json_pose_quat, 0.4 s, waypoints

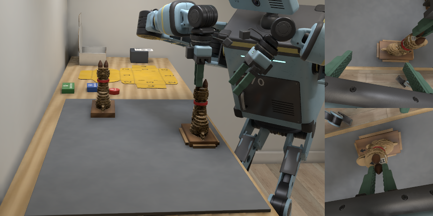R 499 -92 200, 0 0 -100, 76 65 0, 16. L 528 49 219, 29 -50 -82, -86 -50 0, 110. Base. Camera 1667 524 515, -80 -52 -30, -55 83 4
{"right": {"position": [0.499, -0.092, 0.200], "rotation": [0.000, 0.419, 0.908, 0.002], "gripper": 0.016}, "left": {"position": [0.528, 0.049, 0.219], "rotation": [0.151, 0.828, -0.474, 0.259], "gripper": 0.110}, "base": [0.000, 0.000, 0.000]}

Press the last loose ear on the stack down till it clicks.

{"right": {"position": [0.498, -0.091, 0.200], "gripper": 0.030}}
